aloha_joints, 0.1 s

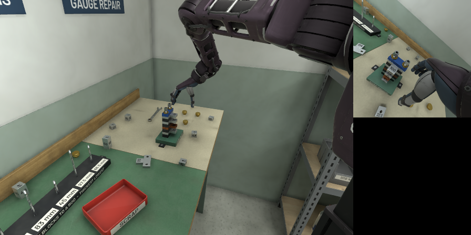R joints 106 62 121 80 -70 -67 -122, 174 -642 999, 5 8 -100, 86 -51 0, 71, tips 12 -2 104, 18 81 106, 3 82 105, -11 82 102, -23 82 89. Torso joints 817. Base. Camera 380 105 1344, -21 -86 -47, -97 22 2
[1.850, 1.084, 2.115, 1.404, -1.230, -1.165, -2.132, 0.88, 0.012, -0.002, 0.104, 0.018, 0.081, 0.106, 0.003, 0.082, 0.105, -0.011, 0.082, 0.102, -0.023, 0.082, 0.089, 0.817, 0.000, 0.000, 0.000]

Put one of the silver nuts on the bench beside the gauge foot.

[1.851, 1.083, 2.115, 1.409, -1.225, -1.163, -2.136, 0.88, 0.012, -0.002, 0.104, 0.018, 0.081, 0.106, 0.003, 0.081, 0.106, -0.011, 0.081, 0.102, -0.023, 0.082, 0.089, 0.817, 0.000, 0.000, 0.000]
